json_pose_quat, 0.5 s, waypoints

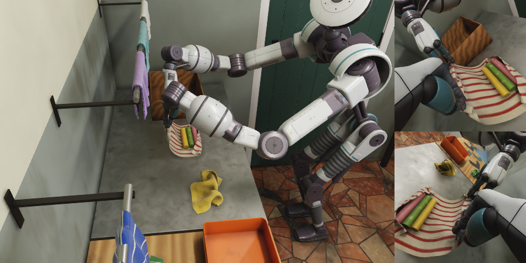R 881 -67 985, 24 0 -97, 0 100 0, 0, tips 16 50 153, 33 57 153, 5 66 155. L 882 98 983, 22 0 -97, -1 100 0, 0, tips 20 -48 154, 26 -60 154, 5 -61 155. Base. Camera 867 1406 1913, -7 -79 -60, -100 9 -1
{"right": {"position": [0.881, -0.067, 0.985], "rotation": [0.121, 0.001, 0.993, 0.001], "gripper": 0.000, "thumb": [0.016, 0.050, 0.153], "index": [0.033, 0.057, 0.153], "middle": [0.005, 0.066, 0.155]}, "left": {"position": [0.882, 0.098, 0.983], "rotation": [0.112, -0.006, 0.994, 0.000], "gripper": 0.000, "thumb": [0.020, -0.048, 0.154], "index": [0.026, -0.060, 0.154], "middle": [0.005, -0.061, 0.155]}, "base": [0.000, 0.000, 0.000]}

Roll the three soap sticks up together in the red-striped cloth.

{"right": {"position": [0.825, -0.067, 1.011], "rotation": [0.083, 0.002, 0.997, 0.002], "thumb": [0.024, 0.076, 0.143], "index": [0.029, 0.045, 0.148], "middle": [0.006, 0.055, 0.150]}, "left": {"position": [0.827, 0.097, 1.010], "rotation": [0.076, -0.002, 0.997, -0.001], "thumb": [0.024, -0.076, 0.143], "index": [0.029, -0.044, 0.147], "middle": [0.007, -0.053, 0.150]}}
